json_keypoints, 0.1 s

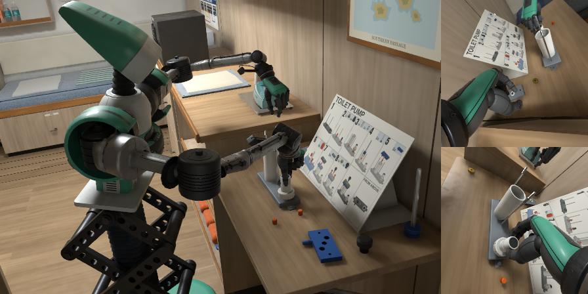R 518 26 888, -1 1 -100, 12 99 1, 27, tips 15 22 125, 24 64 126, 6 63 125, -10 40 66, -21 39 60. L 493 379 974, -1 -1 -100, -64 77 0, 11, tips 15 -28 124, 15 -66 126, 6 -44 74, -10 -40 66, -22 -39 60. Base. Camera 491 -1128 1550, -13 90 -42, 99 10 -10
{"right": {"points": [518.4, 24.1, 1008.1, 514.7, 2.5, 887.9, 520.4, 48.7, 888.4], "thumb": [14.6, 22.4, 124.9], "index": [24.1, 64.3, 126.1], "middle": [6.1, 63.4, 125.5], "ring": [-9.7, 40.2, 65.8], "little": [-21.1, 38.7, 59.8]}, "left": {"points": [493.8, 379.3, 1093.8, 482.9, 390.8, 973.8, 502.9, 366.5, 973.8], "thumb": [15.4, -28.1, 124.2], "index": [15.3, -65.6, 125.6], "middle": [6.4, -43.6, 74.2], "ring": [-9.9, -40.2, 66.0], "little": [-21.5, -38.9, 59.8]}, "base": [0.0, 0.0, 0.000]}

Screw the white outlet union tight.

{"right": {"points": [518.7, 23.2, 1007.7, 516.0, 10.2, 887.6, 519.8, 39.2, 887.9], "thumb": [17.6, 48.4, 117.9], "index": [22.1, 57.3, 123.1], "middle": [6.1, 55.4, 122.5], "ring": [-9.7, 40.2, 62.8], "little": [-21.1, 38.7, 56.8]}, "left": {"points": [493.8, 379.3, 1093.8, 482.8, 390.9, 973.8, 503.1, 366.4, 973.8], "thumb": [15.3, -28.0, 124.2], "index": [15.7, -65.3, 125.5], "middle": [6.3, -43.7, 74.4], "ring": [-10.0, -40.3, 65.4], "little": [-21.3, -38.8, 59.8]}}
